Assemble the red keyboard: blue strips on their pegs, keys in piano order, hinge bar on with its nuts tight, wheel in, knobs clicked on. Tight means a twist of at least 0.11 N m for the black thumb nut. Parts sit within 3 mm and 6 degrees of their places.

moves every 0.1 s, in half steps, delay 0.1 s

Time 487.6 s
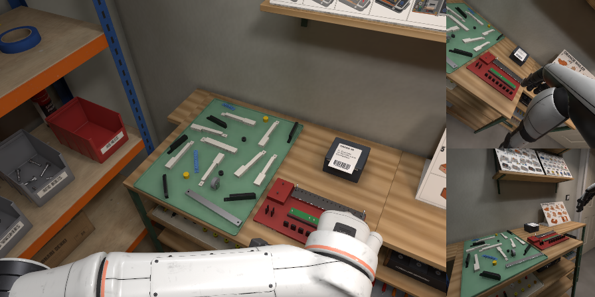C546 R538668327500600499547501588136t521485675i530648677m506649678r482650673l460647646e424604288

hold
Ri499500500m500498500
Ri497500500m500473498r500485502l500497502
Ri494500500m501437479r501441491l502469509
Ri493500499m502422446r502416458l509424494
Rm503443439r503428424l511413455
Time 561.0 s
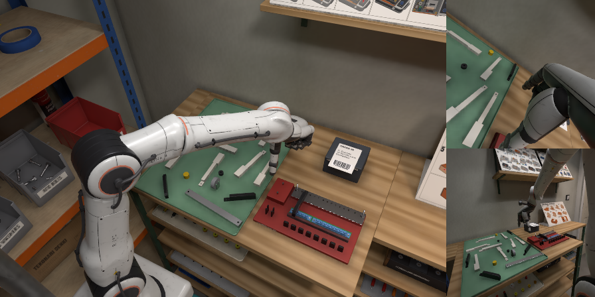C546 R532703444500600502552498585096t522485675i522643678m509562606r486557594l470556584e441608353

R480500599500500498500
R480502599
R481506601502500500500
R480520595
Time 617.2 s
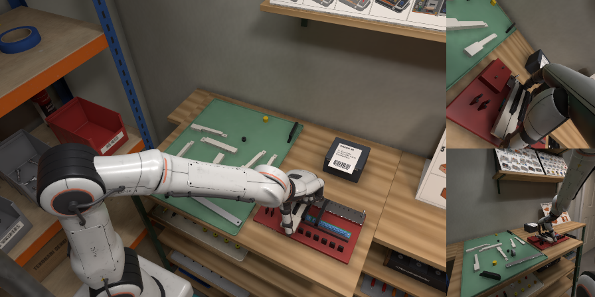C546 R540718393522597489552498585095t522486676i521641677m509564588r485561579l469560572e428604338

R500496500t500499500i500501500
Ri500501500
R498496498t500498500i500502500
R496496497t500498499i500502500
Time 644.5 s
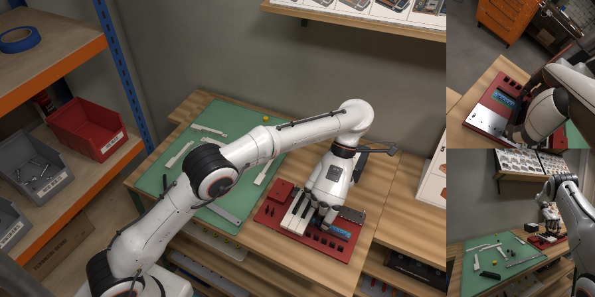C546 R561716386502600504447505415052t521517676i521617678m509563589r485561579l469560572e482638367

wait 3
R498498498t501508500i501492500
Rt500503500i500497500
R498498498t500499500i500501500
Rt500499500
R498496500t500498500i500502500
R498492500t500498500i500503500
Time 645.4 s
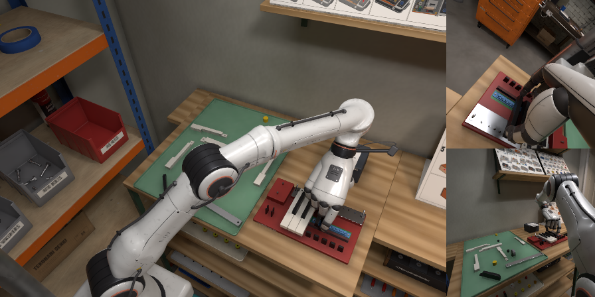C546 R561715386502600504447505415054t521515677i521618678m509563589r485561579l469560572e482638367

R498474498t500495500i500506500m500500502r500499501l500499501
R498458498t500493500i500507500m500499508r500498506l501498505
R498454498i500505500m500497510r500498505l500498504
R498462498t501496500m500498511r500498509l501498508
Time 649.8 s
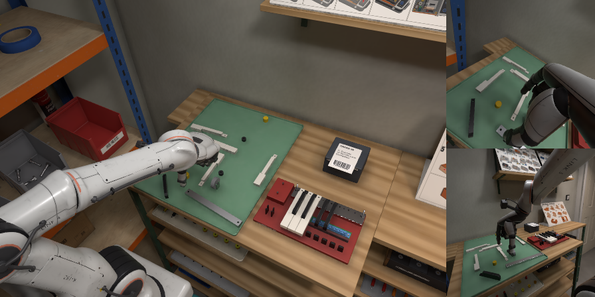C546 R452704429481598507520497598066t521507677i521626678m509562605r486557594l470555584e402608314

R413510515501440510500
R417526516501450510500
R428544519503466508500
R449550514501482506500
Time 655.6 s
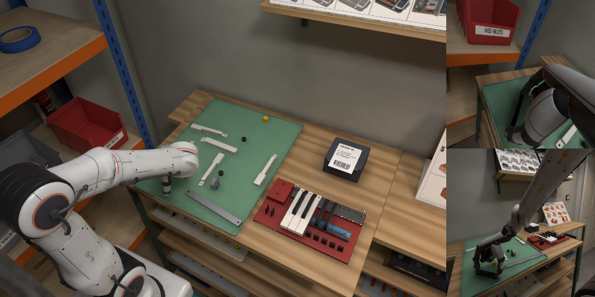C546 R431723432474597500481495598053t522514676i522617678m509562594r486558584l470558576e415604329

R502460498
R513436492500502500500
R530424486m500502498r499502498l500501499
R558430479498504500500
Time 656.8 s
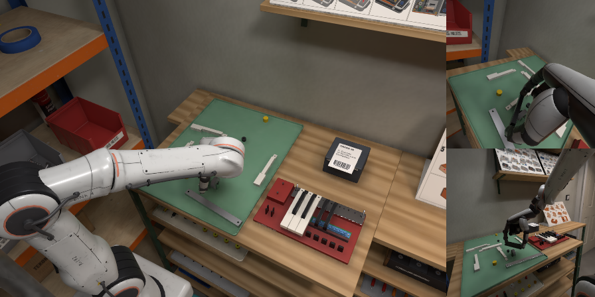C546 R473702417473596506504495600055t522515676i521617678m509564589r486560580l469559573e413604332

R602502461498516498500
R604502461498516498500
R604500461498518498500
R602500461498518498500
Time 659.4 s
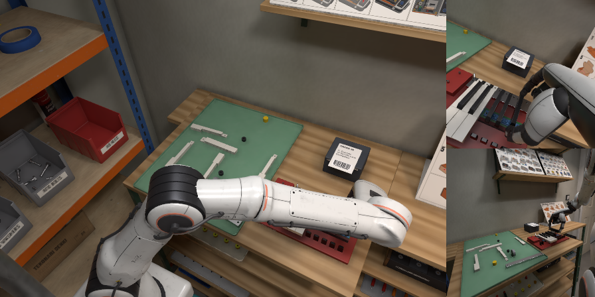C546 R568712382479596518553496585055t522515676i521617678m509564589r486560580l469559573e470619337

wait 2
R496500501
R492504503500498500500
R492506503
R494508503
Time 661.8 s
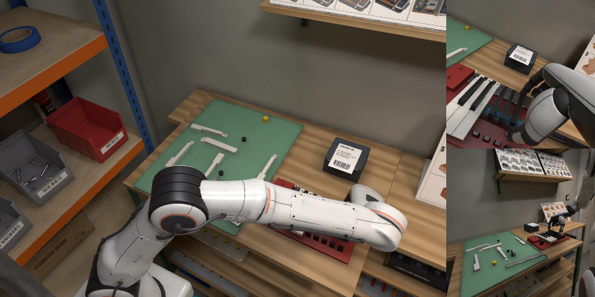C546 R567717383479596517553496585055t522515676i521618678m509564589r486560580l469559573e471620337

R498496498t500499500i500502500
R498494498t500498500i500502500
R498492500t500498500i500503500
R498476500t500494500i500506500m500499504r500499502l500499502
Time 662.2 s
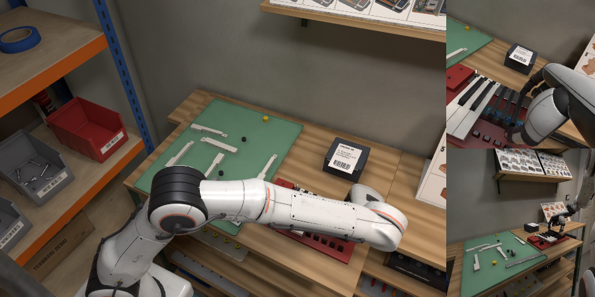C546 R567716383479596517553496585059t522512676i521621678m509564589r486560580l469559573e470620337

R496458501i500505500m500499508r501496505l500500504
R496452501m500499508r500498508l500498506
R498462500m500500509r500499506l501497508
R498478500m500499508r500500504
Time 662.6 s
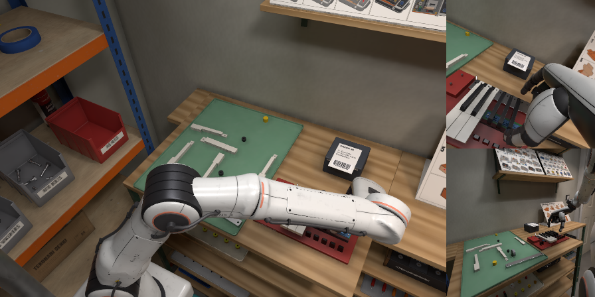C546 R567708383479596517553496585065t522507677i521625678m509563598r486557587l469557579e468618337

Rm500499507r500500503l501498504
Rr500500503l501500502
R498498500r500500503l501500502
R496496502t500498500i500503500r500500503l501500502
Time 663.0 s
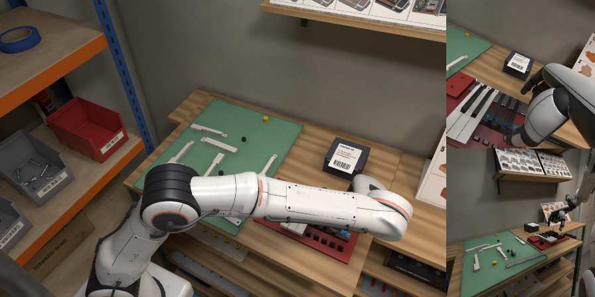C546 R567707383479596517553496585065t521507676i521625678m509562605r486557591l470556583e468618337

R485488512500498500500t500492500i500508500r500500503
R473480528t500487500i500514500
R454482552498492498500t500488501i500512500
R438490570498484496500t500486499i500510499
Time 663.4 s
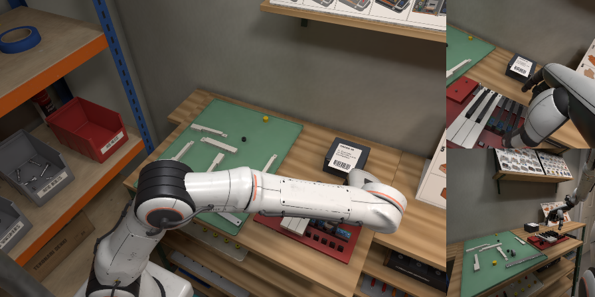C546 R562704389479596516550496587084t521495677i521639678m509562605r486557594l470555585e463616339

R429496579498474496500t500490498i500509498
R429496579498468496500t500493498
R430498581498464496500
R428498582498462496500t500499500
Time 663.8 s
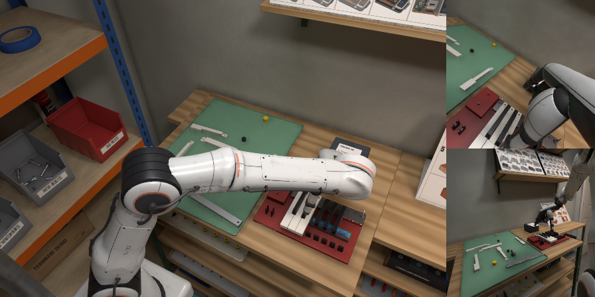C546 R544703409480598508525497597099t521485675i521648676m509562605r486557594l470555585e458613344

R426498582498462496500
R428498582499462494500
R428498582499462494500
R427498580499462496500
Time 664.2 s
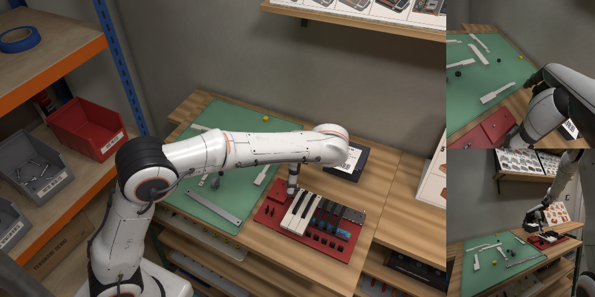C546 R531704424483599501500499600099t521485675i521648676m509562605r486557594l470555585e455613351

R428498582501462496500
R427500580501462496500
R427498580501462496500
R427498580501462496500
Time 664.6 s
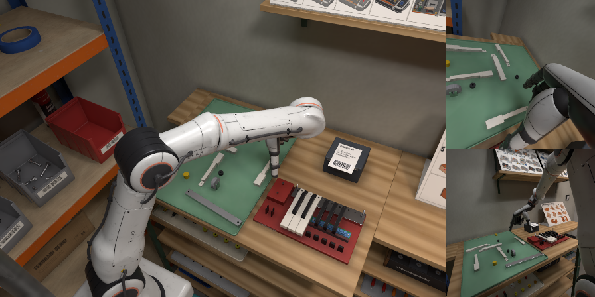C546 R515704442488599496470500595099t521485675i521648676m509562605r486557594l470555585e454614359

R427498578503462496500
R429500577503464496500
R429498577503464496500
R427498578503462496500
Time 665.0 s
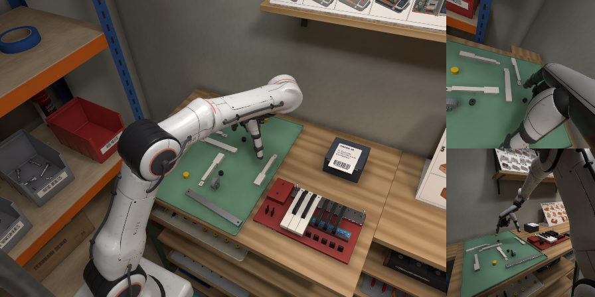C546 R500704460494600494444501583099t521485675i521648676m509562605r486557594l470555585e454618369

R427498576505464495500
R427498578505464495500
R429500577505462495500
R429506575506464497500
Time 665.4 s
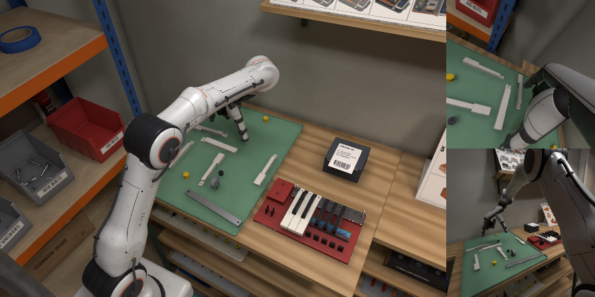C546 R484704478500600496422502563099t521485675i521648676m509562605r486557594l470555585e453624381

R431518575506468497500
R436530569504474498500
R450550553504484499500
R466564537504492501500
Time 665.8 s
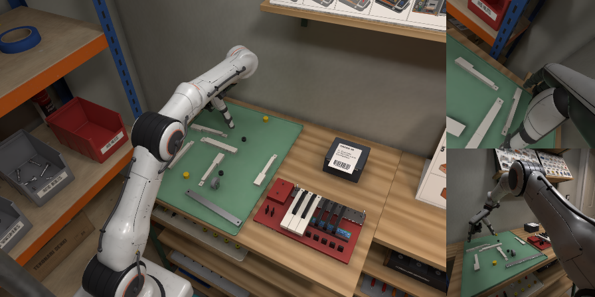C546 R470711493502600498411503546099t521485675i521648676m509562605r486557594l470555585e451634394

R484560518
R497542504
R503520496502500500500
R503504496502500500500
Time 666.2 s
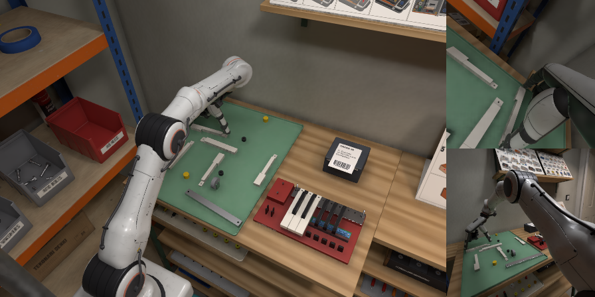C546 R468721496502600498410503544099t521485675i521648676m509562605r486557594l470555585e452637397

hold
hold
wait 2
R501496496
R503496496
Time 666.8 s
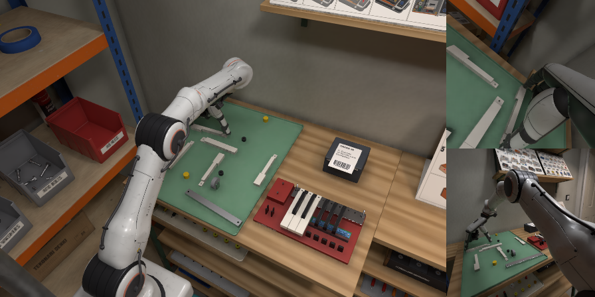C546 R468721496502600499410502544099t521485675i521648676m509562605r486557594l470555585e452637396

hold
hold
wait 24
R498498498
R496500501
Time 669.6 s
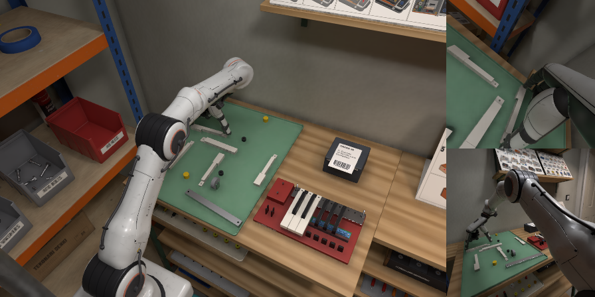C546 R468721496502600499410502545099t521485675i521648676m509562605r486557594l470555585e452637396

R492500503
R490502503
R490500503502502500500
R494502503
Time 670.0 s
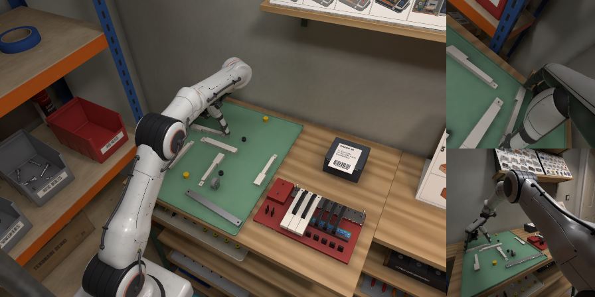C546 R467722497502600499411502545099t521485675i521648676m509562605r486557594l470555585e451636396

R498502500
R503504496
R507500493
R509498493
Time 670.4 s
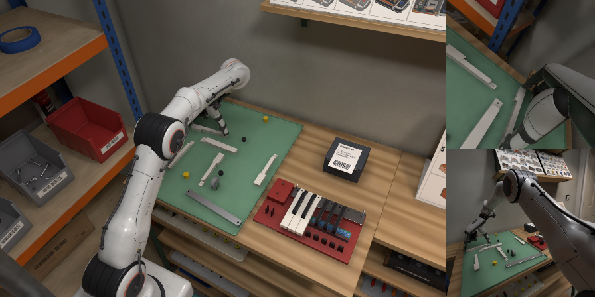C546 R467722497502600499411502545099t521485675i521648676m509562605r486557594l470555585e451636396

R509498493
R509498493
R507500495
R504502498
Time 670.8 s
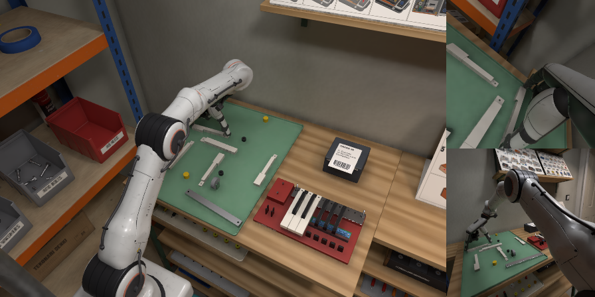C546 R469722496502600500411502545099t521485675i521648676m509562605r486557594l470555585e452636396

R500506498
R498508498i501499500
R498510498
R500508498
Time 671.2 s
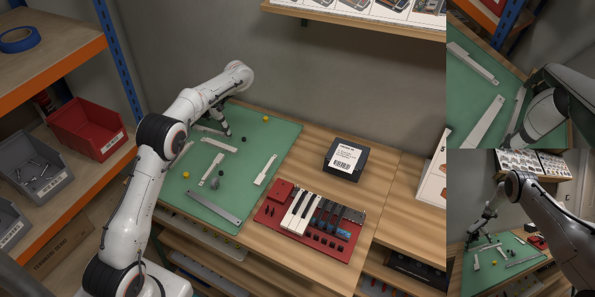C546 R469724496502600499411502545099t521485675i522647676m509562605r486557594l470555585e452637396

R500502498
R500502498
R500504498
hold
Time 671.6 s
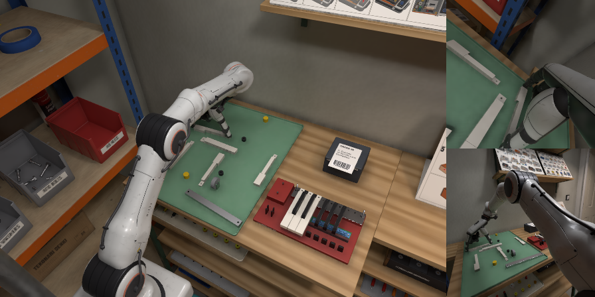C546 R469725496502600499411502545099t521484675i522647676m509562605r486557594l470555585e452637396

R500498498t501501500
hold
R502498498
hold
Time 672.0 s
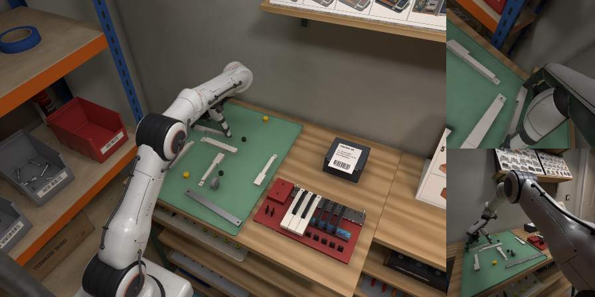C546 R469725496502600499411502545099t521484675i522648676m509562605r486557594l470555585e452637396

hold
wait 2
Rt501502500
hold
Rt500507503i499496502
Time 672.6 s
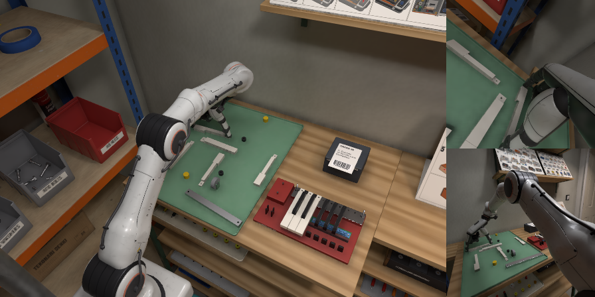C546 R469725496502600499411502545099t522485675i522648676m509562605r486557594l470555585e452637396

Rt499509503i499491503
Rt500512503i500487503m500500498r500500498l500500498
Rt500513502i500486503m500500495r500500496l501500496
Rr500500496
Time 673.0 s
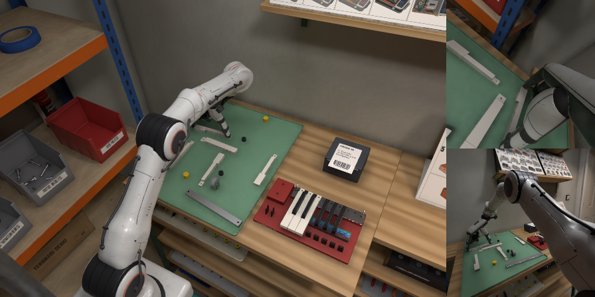C546 R469725496502600499411502545093t521488676i521643677m509562603r486557592l470555583e452637396

Rm500500495r500500496l501501496
Rm500500496r500500496l501501496
Rm500500496r500500496
Rm500500496r500501496l500501497
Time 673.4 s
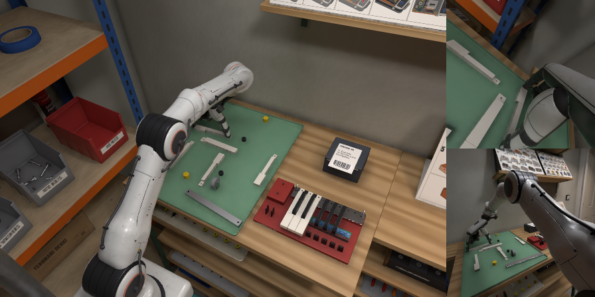C546 R469725496502600499411502545093t521488676i521643677m509562596r486557586l471556578e452637396

Rm500500496r500501496l500501497
R500482498m500500496r499501496l500501497
R499460496m500500496r499501496l500501497
R506432487500508500500
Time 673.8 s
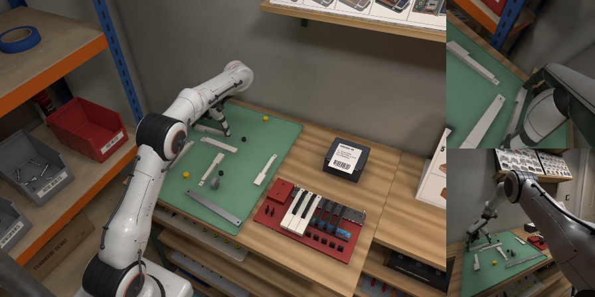C546 R469721496502600500411502545093t521489676i521643677m509562592r486558582l470558574e452636396

R519416473500518500500m500501497r500502498l500501498
R529426458500536502500
R538450447500552502500
R539470445500560500500m500501499r499502499
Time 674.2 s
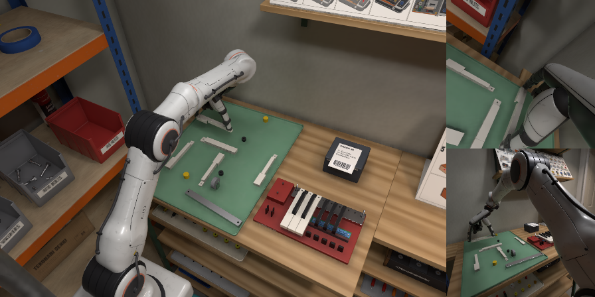C546 R475706488501600499426502567093t521489676i521643677m509563589r486559580l469559573e449623383

R536482449500562500500
R532490454500562500500
R532494454500560500500
R532494454500560498500
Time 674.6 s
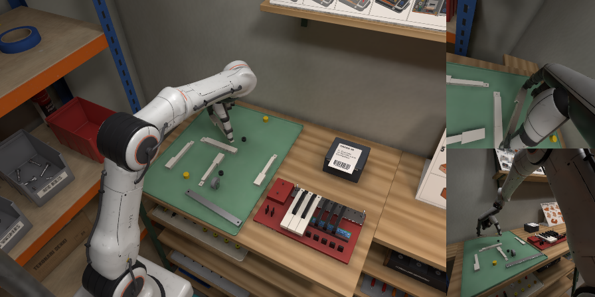C546 R482704477499600498465501594094t521489676i521643677m509564588r485561579l469559572e442613367

R532496454500560498500
R530498454500562498500
R532500454500562498500
R531498456500558498500
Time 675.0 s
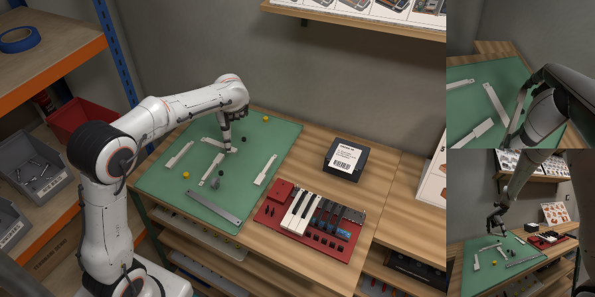C546 R490704467498600499512501599094t521489676i521643677m509564588r485561579l469559572e434607355

R529498458498554496500
R527498462498552496500
R526498463498550496500
R526498464498548496500
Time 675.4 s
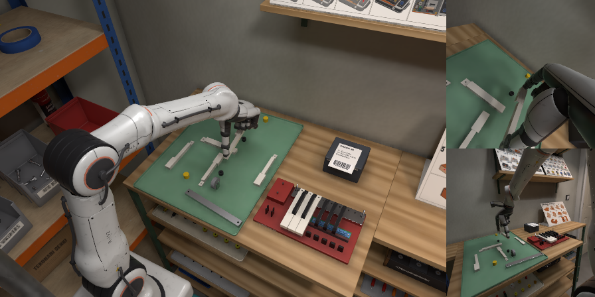C546 R496704459498600500551502586094t521489676i521643677m509564588r485561579l469559572e428605348

R526500464498548498500
R526500464496550499500
R527500460496552499500
R531498458498556496500
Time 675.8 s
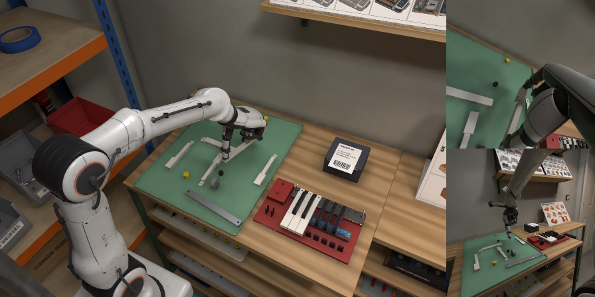C546 R502704451497600500580502560094t521489676i521643677m509564588r485561579l469559572e426604345

R533498456496560497500
R533500456496562499500
R535500455496562499500
R535498455496562499500
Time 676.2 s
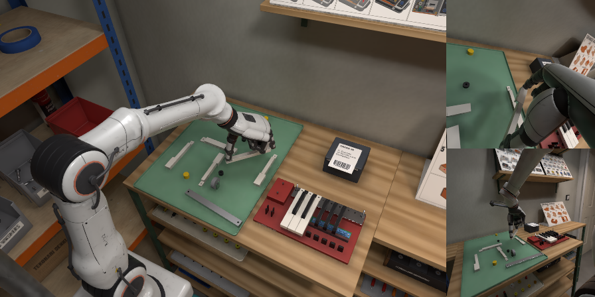C546 R510703440497600502599503511094t521489676i521643677m509564588r485561579l469559572e426605346

R533498458496560499500
R533502456496562499500
R533502456494562501500
R533500456494562501500
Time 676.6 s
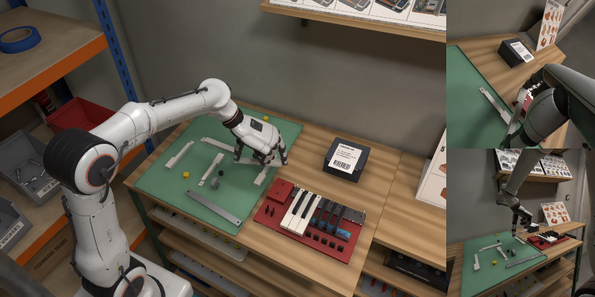C546 R517704430498600502593503464094t521489676i521643677m509564588r485561579l469559572e430606352

R533500456496562501500
R533500456496562501500
R533500456496560501500
R533500456496560501500
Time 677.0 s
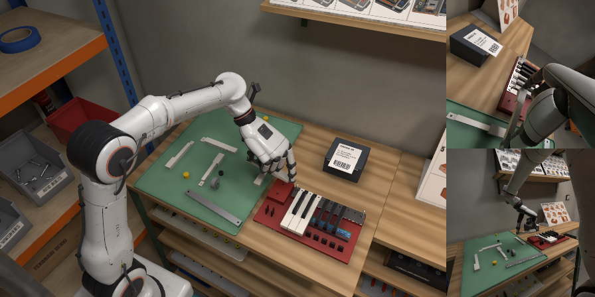C546 R524703420499600503567503426094t521489676i521643677m509564588r485561579l469559572e437609360

R532500454496562501500
R533502456496562502500
R533502456498562502500
R533502456498562500500
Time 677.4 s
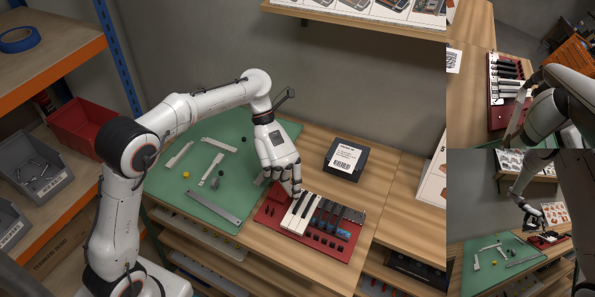C546 R532704410500600503525503403094t521489676i521643677m509564588r485561579l469559572e447614366

R532500454498562500500
R533502456498562502500
R534502453498562502500t500513503i500491502
R538504449498560502500
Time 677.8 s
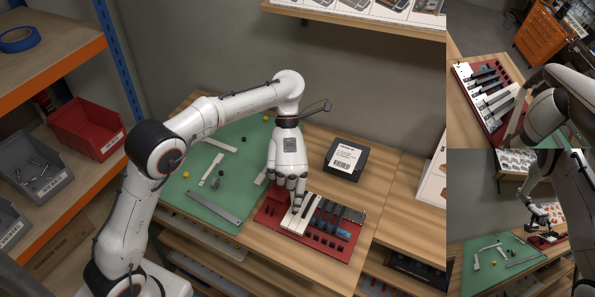C546 R538704401501600502483502401093t521489676i521643677m509564588r485561579l469559572e460621369

R543510440500556502500
R548520431500548502500
R543528440500534502500
R526532463500516500500
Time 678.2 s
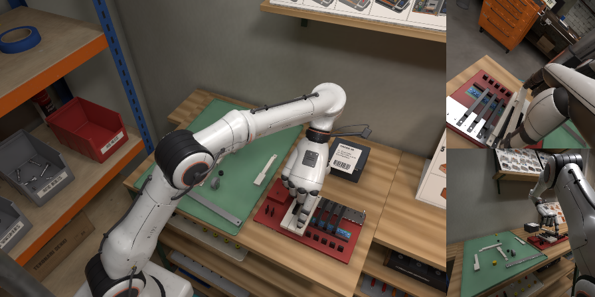C546 R549709387500600502448501415093t521490676i521644677m509564588r485561579l469559572e472628366

R508526485
R499512496
hold
hold
